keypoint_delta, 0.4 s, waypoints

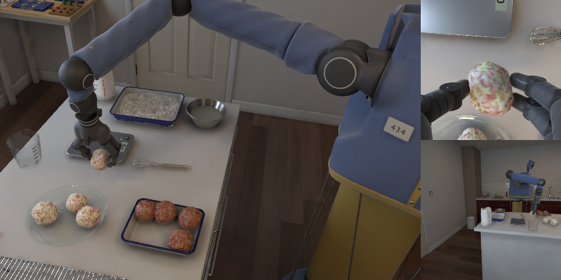R -317 878 974, 3 98 18, 99 0 -15, 50, tips 0 -37 176, 15 34 178, -15 36 178. Base. Camera 1890, 4 62 78, 100 -6 0

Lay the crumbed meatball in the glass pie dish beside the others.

R451491362508504468480505472t500504500i500497500m500495500 B500500500
